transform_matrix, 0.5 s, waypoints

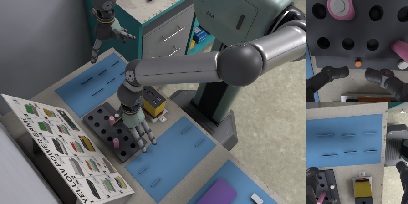R 439 -261 157, 0 0 -100, -100 0 0, 126, tips 0 -74 146, 23 103 129, 0 73 147, -23 103 129. L 554 -9 27, 0 1 -100, -5 -100 -1, 22, tips 0 21 129, 23 -103 129, 0 -19 131, -23 -103 129. Base. Camera 853 336 968, -40 -34 -85, -72 69 6
right matrix: -0.002 -1.000 -0.003 0.439 -1.000 0.002 -0.002 -0.261 0.002 0.003 -1.000 0.157; gripper: 0.126; thumb: 0.000 -0.074 0.146; index: 0.023 0.103 0.129; middle: 0.000 0.073 0.147; ring: -0.023 0.103 0.129
left matrix: 0.999 -0.048 -0.001 0.554 -0.048 -0.999 0.006 -0.009 -0.002 -0.006 -1.000 0.027; gripper: 0.022; thumb: 0.000 0.021 0.129; index: 0.023 -0.103 0.129; middle: 0.000 -0.019 0.131; ring: -0.023 -0.103 0.129
base: 0.000 0.000 0.000

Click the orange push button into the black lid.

right matrix: -0.002 -1.000 -0.003 0.439 -1.000 0.002 -0.003 -0.261 0.003 0.003 -1.000 0.157; thumb: 0.000 -0.076 0.145; middle: 0.000 0.074 0.146; ring: -0.023 0.103 0.130
left matrix: 0.999 -0.048 -0.004 0.555 -0.048 -0.999 -0.001 -0.009 -0.004 0.001 -1.000 0.009; thumb: 0.000 0.022 0.128; middle: 0.000 -0.019 0.130
